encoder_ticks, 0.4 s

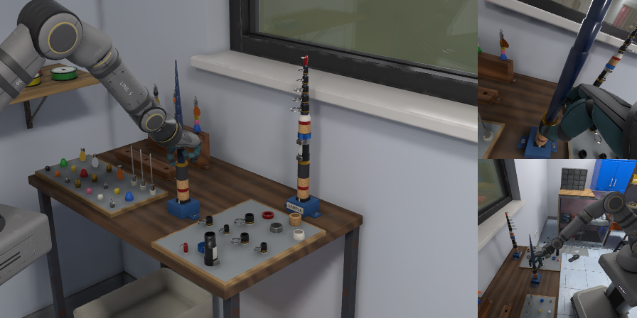R joints 36 42 19 101 9 -5 13, 592 -140 137, 29 34 -89, 76 -65 0, 24, tips 13 13 104, 13 64 105, 5 36 60. Torso joints 564. Base. Camera -677 -905 748, 83 41 -38, 43 -90 -2
2463,2531,2270,3196,2155,1991,2195,24,13,13,104,13,64,105,5,36,60,564,0,0,2048

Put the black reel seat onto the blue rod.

2516,2525,2303,3213,2132,1992,2186,22,13,16,104,13,63,105,5,36,62,564,0,0,2048
